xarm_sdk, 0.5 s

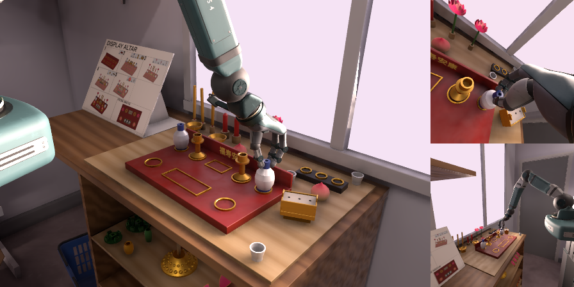R 538 -291 108, 0 1 -100, 84 -55 0, 12, tips 16 34 124, 24 62 125, 7 59 125. Base. Camera -196 -553 509, 80 43 -42, 48 -88 1
arm.set_servo_cartesian([538.0, -290.6, 108.4, -179.8, -0.2, 56.8])
arm.set_gripper_position(102)
arm.move_thumb(15.5, 33.8, 124.3)
arm.move_index(23.7, 61.6, 125.1)
arm.move_middle(6.7, 59.0, 125.1)
base.move(0.0, 0.0, 0.0)

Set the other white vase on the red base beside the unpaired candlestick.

arm.set_servo_cartesian([537.9, -290.4, 107.2, -179.8, -0.3, 56.8])
arm.set_gripper_position(130)
arm.move_thumb(15.4, 31.2, 124.4)
arm.move_index(23.6, 63.7, 125.2)
arm.move_middle(6.8, 61.4, 125.3)
